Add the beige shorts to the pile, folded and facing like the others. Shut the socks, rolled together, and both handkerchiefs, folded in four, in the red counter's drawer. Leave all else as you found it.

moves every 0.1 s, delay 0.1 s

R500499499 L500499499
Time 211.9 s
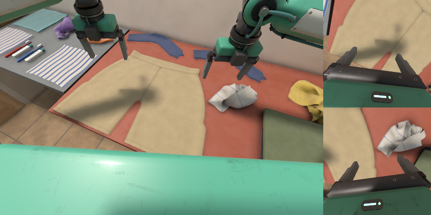C559 R553585331500600500600500493110e638542295 L454578350500600499600500492110e370536312 E503558

E491498
E467492
E434483
E401475
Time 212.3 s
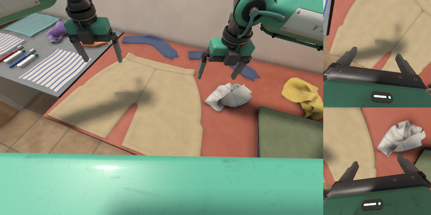C558 R546585334500600500600500501110e634542305 L445578346500600499600500499110e365537303 E499557

E376469
E365467
E370468
E389472
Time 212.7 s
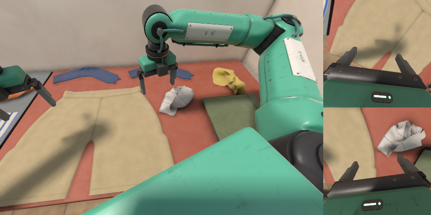C551 R498587342500600500590500543110e590544353 L402580310500600499591500542110e348539237 E474551

E422480
hold
hold
hold
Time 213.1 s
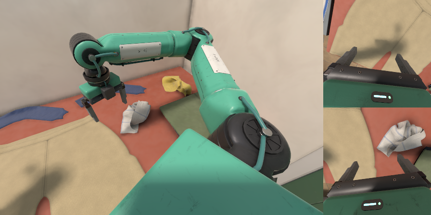C545 R454589331500600500566500575110e534546378 L378582264501600499567500574110e357541175 E451545

hold
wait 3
E504500
E520499
E546498
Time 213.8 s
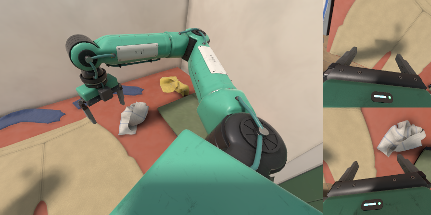C545 R453589331500600500565500576110e532546378 L378582263501600499566500575110e358541174 E450545

E577496
E607494
E631493
E650492
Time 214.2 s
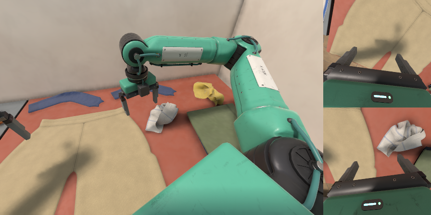C544 R490589341500600500587500550110e580547358 L396583301500600499587500549110e347541224 E470544

E662492
E665491
E660492
E646492
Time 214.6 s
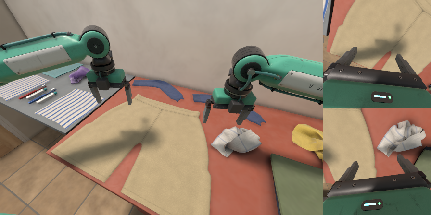C542 R563590321500600500599500483110e644548277 L466583350500600499598500482110e379542322 E509542

E625493
E600495
E569497
hold
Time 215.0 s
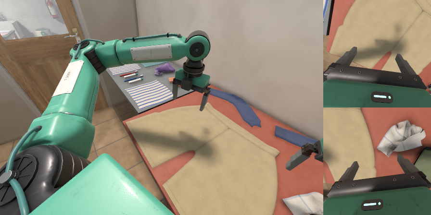C541 R601591276500600500576500436110e649548197 L532584350499600499576500435110e443543370 E540540

hold
hold
hold
hold
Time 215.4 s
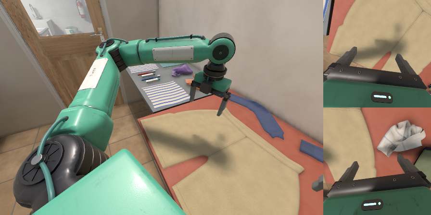C540 R605591267500600500570500429110e645548184 L543584347499600499570500428110e456543374 E545540

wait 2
E506498
E526490
E557478
E590466
E611458
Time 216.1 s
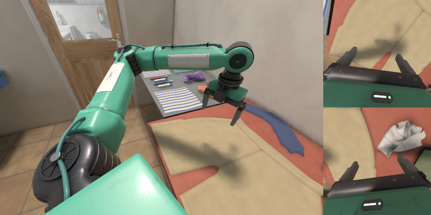C537 R609592251500600500560500420110e638549163 L559585339499600500559500419110e476544378 E553537

E616456
E602462
E571473
hold
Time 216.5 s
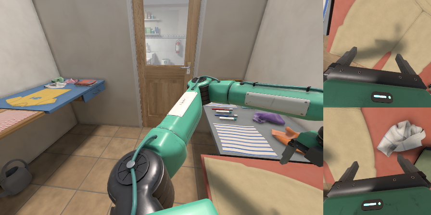C527 R608596198500600500517500402110e594553107 L603589299499600500516500401110e547548372 E580527

hold
hold
hold
hold
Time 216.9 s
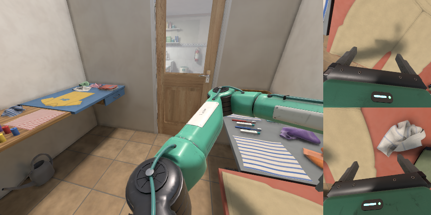C525 R605597189500600500508500400110e583554099 L609590290499600500507500400110e559549367 E585525

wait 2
E496500
E483500
E463500
E440500
E417500
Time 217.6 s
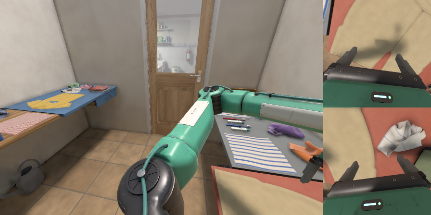C525 R608597198500600500517500402110e594554107 L603590299499600500516500401110e547549372 E580525

E395500
E375500
E358500
E343500
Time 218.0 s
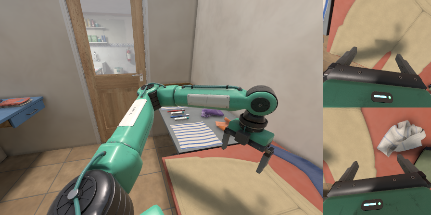C525 R609597249500600500559500419110e637554161 L560590338499600500558500419110e478549377 E553525

E331500
E323500
E318500
E314500
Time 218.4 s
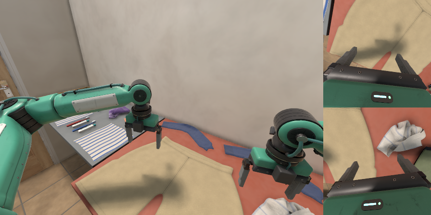C525 R567597317500600500598500479110e646554269 L471590350500600499598500478110e383549325 E512525

E315500
E320500
E330500
E342500
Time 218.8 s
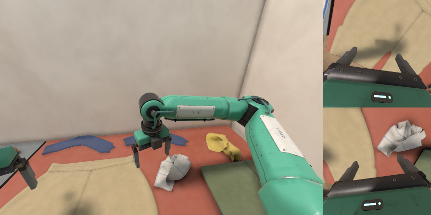C525 R482597337500600500583500555110e572554361 L392590292500600499584500554110e348549212 E466525

E356500
E373500
E393500
E415500
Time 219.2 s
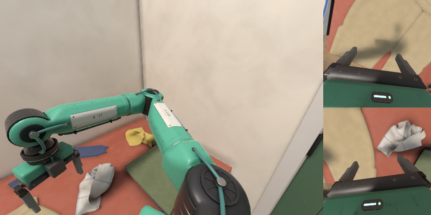C525 R422597307500600500536500593110e481554378 L374590218501600500537500593110e385549127 E431525

E438500
E463500
hold
hold
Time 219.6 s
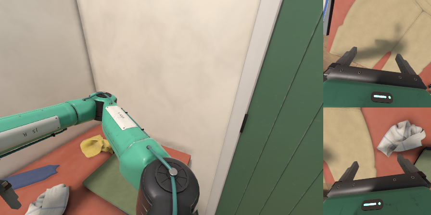C525 R403597284500600500511500599110e442554368 L381590185501600500512500599110e415549101 E416525

hold
hold
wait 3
B498504496
B492513489
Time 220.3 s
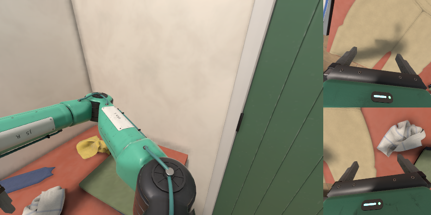C525 R403597283500600500509500600110e440554367 L381590184501600500510500599110e416549099 E415525

B486525480
B481534472
B476543465
B472550459
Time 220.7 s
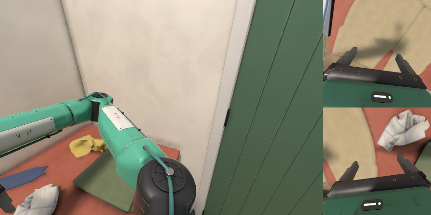C525 R403597282500600500509500600110e441554366 L381590183501600500510500599110e417549098 E415525

B471555456
B470556454
B470556454
B471553456
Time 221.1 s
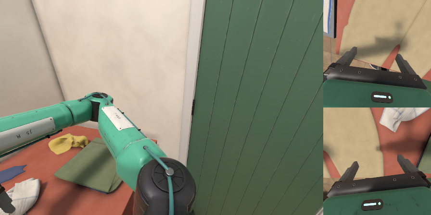C525 R402597283500600500509500600110e440554367 L381590184501600500510500599110e416549099 E415525

B474547461
B478540467
B483532474
B488521482
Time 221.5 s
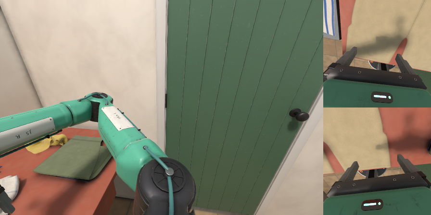C525 R402597283500600500509500600110e440554368 L381590184501600500510500599110e416549100 E415525

B493511491
hold
hold
hold
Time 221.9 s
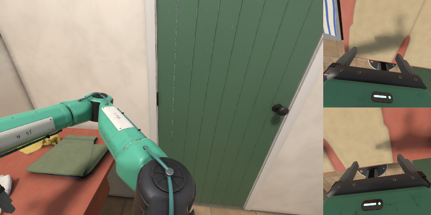C525 R402597283500600500509500600110e440554368 L381590184501600500510500599110e416549100 E415525

hold
hold
hold
hold
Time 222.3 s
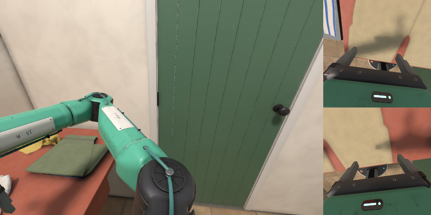C525 R403597283500600500509500600110e440554367 L381590184501600500510500599110e416549099 E415525

hold
E512507
E538521
E572540
E603558
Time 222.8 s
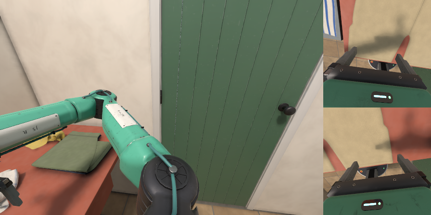C527 R405596287500600500514500599110e447554370 L379590190501600500515500599110e410548104 E418526

E621568
E623568
E607560
E576542
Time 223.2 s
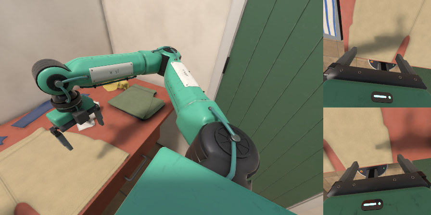C542 R443590325500600500558500582110e518548380 L375584250501600499559500581110e364542160 E445542

hold
hold
hold
hold
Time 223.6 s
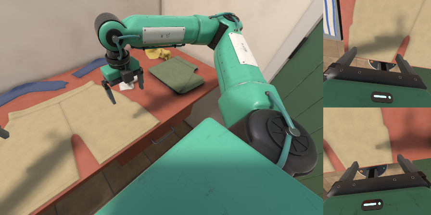C550 R470587338500600500577500564110e556545372 L385581283500600499577500563110e351539198 E460550

hold
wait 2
E508500
E531499
E564497
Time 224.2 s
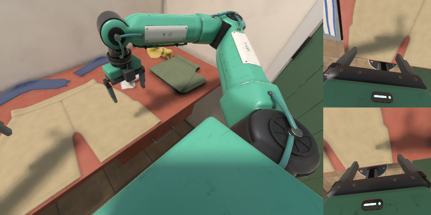C550 R471587339500600500577500563110e558545371 L386581285500600499578500562110e350539200 E460550

E595495
E614494
E615494
E598495
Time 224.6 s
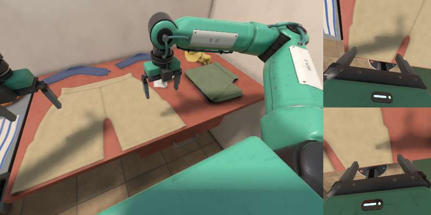C549 R509588342500600500594500534110e601545344 L410581319500600499594500533110e349539251 E480549

E565497
hold
hold
hold
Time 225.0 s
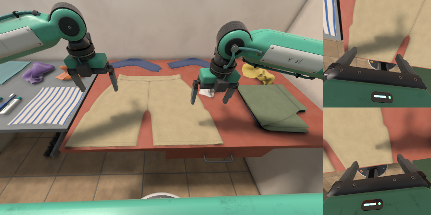C548 R545588332500600500600500501110e633545303 L445581343500600499600500500110e365540300 E499548

hold
hold
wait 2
B500504496
B499513488
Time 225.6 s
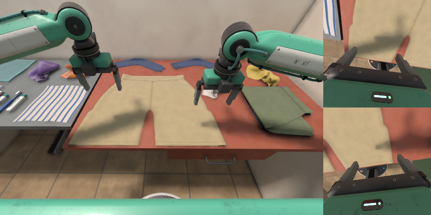C548 R547588331500600500600500499110e634545301 L447581344500600499600500498110e366540302 E500548

B497525478
B497536469
B497545461
B496553453
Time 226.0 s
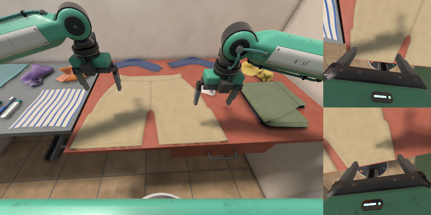C548 R547588331500600500600500499110e635545304 L446581344500600499600500498110e366540300 E500548

B496559447
B496564443
B496567441
B496568440
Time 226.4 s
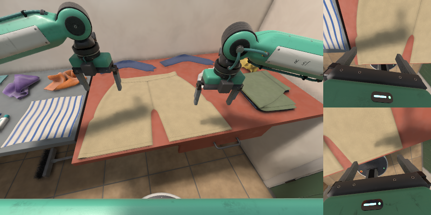C548 R547588331500600500600500499110e636545305 L447581344500600499600500498110e367540299 E500548

B497566441
B497562445
B496558449
B496550455
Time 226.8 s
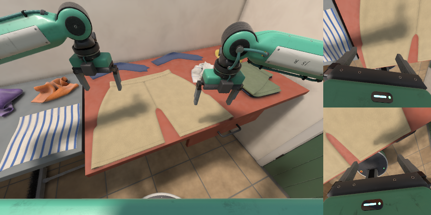C548 R547588332500600500600500499110e636545304 L447581344500600499600500498110e367540300 E500548

B497542463
B498532472
B498521481
B499509491
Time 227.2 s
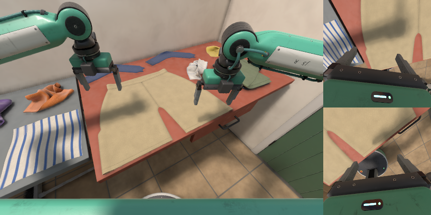C548 R547588331500600500600500499110e636545302 L447581344500600499600500498110e367540301 E500548

hold
hold
hold
hold
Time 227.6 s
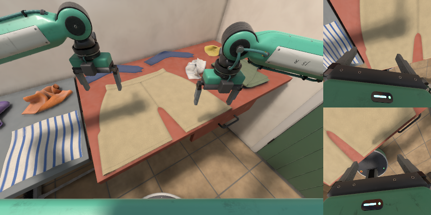C548 R547588331500600500600500499110e634545301 L447581344500600499600500498110e365540302 E500548

R493499496500499500500 L498501501501499500500
R488499494500498500496 L498503505501498500495
R481500491500497500500 L496505509501497500500
R475500489500496500495 L494506512502497501494
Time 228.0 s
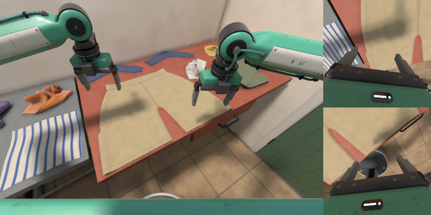C548 R543588330500600500600500501106e633545303 L446582346500600500600500500105e365540302 E500548

R468501485500495500500 L493508514503496501500
R463501483500495500496 L492510517503495501495
R461502482500495500500e468494523 L492511518503494500500
R461503482500494500495 L492511519503494500495
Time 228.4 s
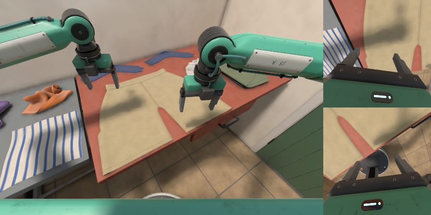C548 R529589324500600500600500508097e623544311 L443586353498600503600501507094e366542302 E500548

R462503482500494500500 L491510518503494501500
R462504482500494501496 L492510518504494501494
R462505482500494501500 L492510519504494501500
R462505482500494500495 L492511519503494501495
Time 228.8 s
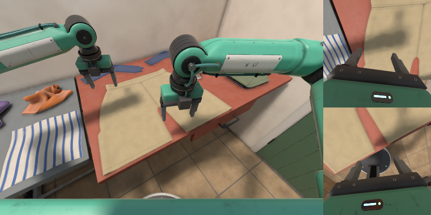C548 R512591317500600500598500517088e607542321 L439591361497600508599502516083e366544303 E500548

R463505483500494500500e459497514 L493510518503494501500e502503504
R463506482500494501496 L493510518503495501495e503503504
R463506481500494501500 L492510519504495501500e503504504
R464506482500494500493 L492511518504494501494e503505504
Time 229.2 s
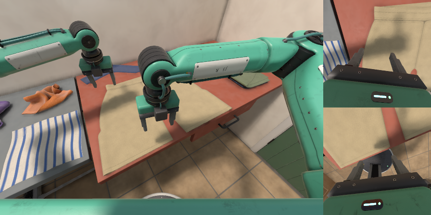C548 R496594309500600500596500526079e589541328 L436597370495599512597502524073e367546304 E500548

R465507483500494500500 L492510518503494501500e505503505
R465509482500495501493 L493510519503494500495
R465511482500495501500 L493509519503494501500
R465512482500494501494 L493510518504494501495
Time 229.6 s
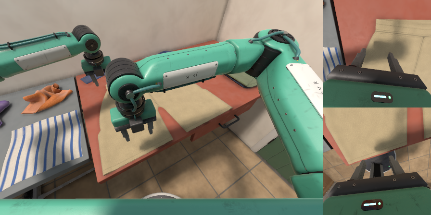C548 R480597302500600500594500534065e571541331 L432601378493599515594501533062e368547306 E500548

R465515482500494500500 L492510518504494501500
R466516482500495500493 L492510518503495501494
R466516482500495501500 L492510518503495501500
R467517483501495501496 L493510518503494501497
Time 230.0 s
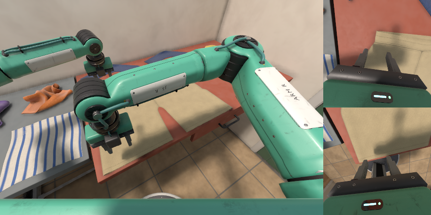C548 R465603295501600500591499542052e552545331 L429606387490598519591501541051e371550308 E500548

R472515485501496501500 L494508516503495500500
R476513487500496501500 L495507513503496500500
R483510490500497500500 L496505509502497501500
R489506493500498500500 L498503506501498501500
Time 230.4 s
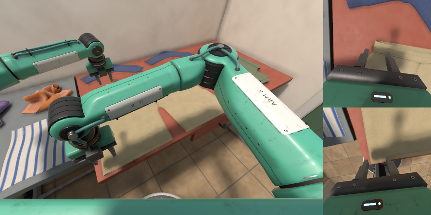C548 R453610289500600500588500548048e538549329 L426610394488597522588500547048e373552310 E500548

R495503496 L500500502501499500500
R499501498500500501497 L501499500501500500497
L501499499500500500497
L501499499
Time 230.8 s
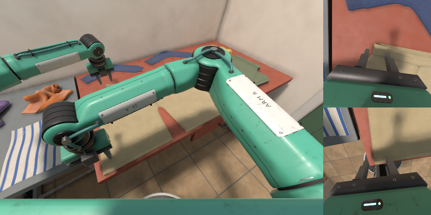C548 R450612288500600500587500548045e534550328 L425611395488597523587500548045e373553311 E500548

hold
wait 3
R502498498 L502497498
hold
hold
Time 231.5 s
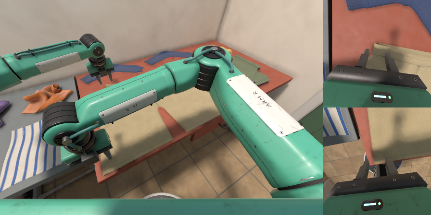C548 R451611288500600500587500548045e534550328 L426611395488597522587500549045e374553311 E500548

hold
R501503500 L501503499
R501508499 L501507499
R501513499 L501513499e502503502
R501517499 L501517499
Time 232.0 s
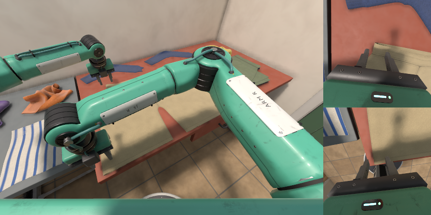C548 R451613288500600500587500548045e534551328 L426612395488597522587500549045e373553311 E500548

R501519499 L502518499
R501518499 L502517499
R501514500 L501514500
R501510500 L501510499
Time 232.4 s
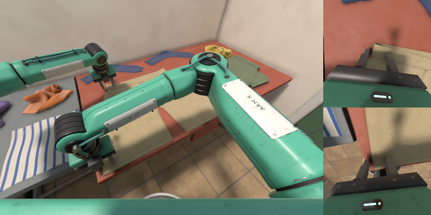C548 R451621288500600500587500548045e534555328 L426620395488597522587500549045e374556311 E500548

R501505499 L501504499
hold
hold
R501503499
